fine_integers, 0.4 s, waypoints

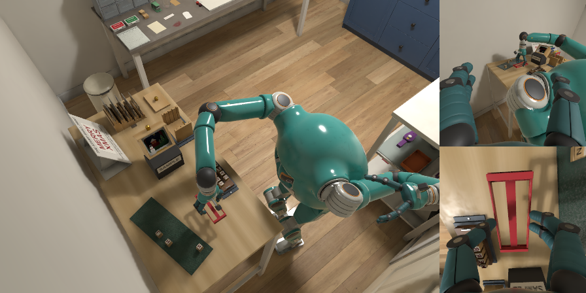R 497 47 80, 1 0 -100, 96 28 0, 55, tips 0 -37 145, 12 36 146, -12 36 146. L 0 303 311, 94 -32 -9, -32 -95 -2, 126, tips 0 75 145, 12 -74 147, -12 -74 147. Base. Camera 580 531 1245, -15 -53 -84, -94 33 -3
49665,4713,8009,18827,25082,26,5541,0,-3692,14528,1152,3552,14611,-1151,3566,14610,-15,30273,31066,21447,-3663,19690,12610,0,7512,14545,1152,-7408,14653,-1151,-7408,14654,0,0,0

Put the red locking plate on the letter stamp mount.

43324,-6878,8693,18607,25252,15,4106,0,-2824,14412,1152,2751,14507,-1152,2925,14529,-28,30216,31076,21452,-3664,19692,12610,0,7516,14543,1152,-7410,14652,-1151,-7410,14652,2,-12,5
